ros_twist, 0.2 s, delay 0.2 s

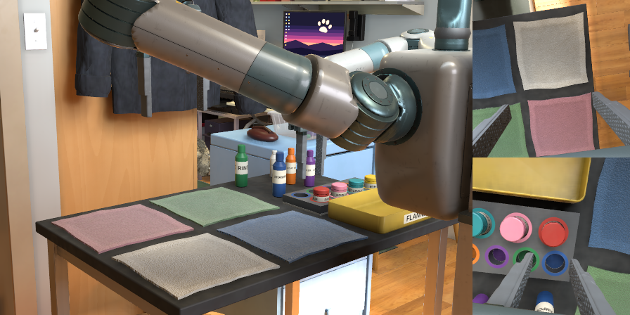R 526 -130 852, 0 0 -100, 3 100 0, 57. L 472 340 1074, 0 0 -100, 0 100 0, 128. Base. Camera -639 1108 1274, 75 -63 -22, -64 -77 1

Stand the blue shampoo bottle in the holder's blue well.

right_twist: {linear: {x: 0.186, y: 0.002, z: -0.017}, angular: {x: -0.02, y: 0.00, z: 0.00}}
right_gripper: {position: 0.061}
left_twist: {linear: {x: 0.000, y: 0.000, z: 0.000}, angular: {x: 0.00, y: 0.00, z: 0.00}}
left_gripper: {position: 0.128}
cmd_vel: {linear: {x: 0.000, y: 0.000}, angular: {z: 0.00}}
